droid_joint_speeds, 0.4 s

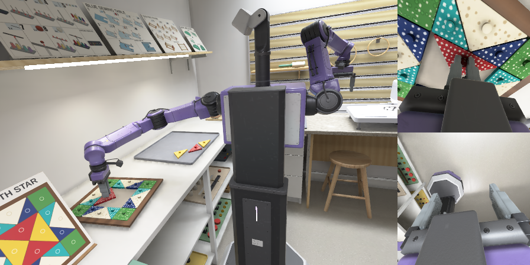R joints 162 -13 -27 98 45 -86 -5, 474 -346 323, 0 0 -100, 0 -100 0, 94. L joints 125 108 -120 57 127 -98 -14, -339 641 32, 0 0 -100, 88 48 0, 12. Torso joints 709. Base. Camera -934 -142 564, 86 41 -32, 40 -91 -11

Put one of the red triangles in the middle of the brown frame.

[0.00, 0.00, 0.00, 0.00, 0.00, 0.00, 0.00, 0.00, -0.02, -0.01, 0.00, 0.01, 0.01, -0.03, 0.01, 0.66, 0.000, 0.000, 0.000, 0.000]
